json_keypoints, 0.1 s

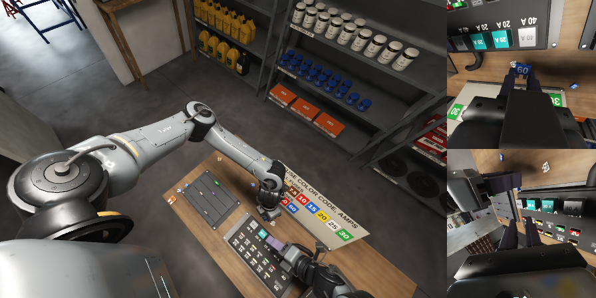R 356 -22 145, -13 69 -71, 14 -70 -71, 21. L 424 63 85, 4 -22 -97, 10 97 -22, 28. Base. Camera 196 55 893, 27 40 -88, 84 -55 0
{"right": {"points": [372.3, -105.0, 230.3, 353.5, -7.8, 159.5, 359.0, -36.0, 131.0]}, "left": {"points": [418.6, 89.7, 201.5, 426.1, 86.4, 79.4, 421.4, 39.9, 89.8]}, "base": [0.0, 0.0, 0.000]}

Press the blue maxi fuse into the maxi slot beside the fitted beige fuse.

{"right": {"points": [368.2, -72.8, 230.0, 349.5, 24.4, 159.1, 355.0, -3.8, 130.6]}, "left": {"points": [405.0, 104.0, 212.5, 406.6, 79.9, 93.4, 418.0, 46.1, 106.4]}, "base": [-0.1, 0.0, 0.000]}
